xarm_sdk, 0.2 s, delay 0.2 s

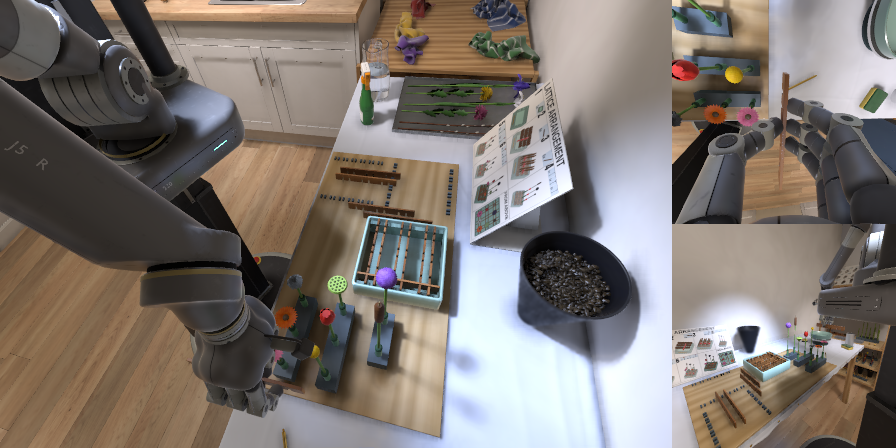R 475 -162 290, 6 -13 -99, 38 -91 14, 0, tips 0 -13 175, 30 11 178, 0 11 178, -30 11 178. Base. Camera 682 -148 835, -42 42 -80, 79 60 -10
arm.set_servo_cartesian([475.3, -161.8, 289.5, 171.7, -0.3, 22.9])
arm.set_gripper_position(1)
arm.move_thumb(0.0, -12.5, 175.5)
arm.move_index(30.3, 11.1, 177.7)
arm.move_middle(0.0, 11.0, 178.2)
arm.move_ring(-30.3, 11.3, 177.8)
base.move(0.0, 0.0, 0.0)

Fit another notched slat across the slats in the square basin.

arm.set_servo_cartesian([455.7, -113.1, 375.4, 170.6, 0.1, 22.9])
arm.set_gripper_position(0)
arm.move_thumb(0.0, -4.0, 171.4)
arm.move_index(30.3, 6.4, 176.1)
arm.move_middle(0.0, 5.0, 176.5)
arm.move_ring(-30.3, 7.1, 176.4)
base.move(0.1, 0.0, 0.0)
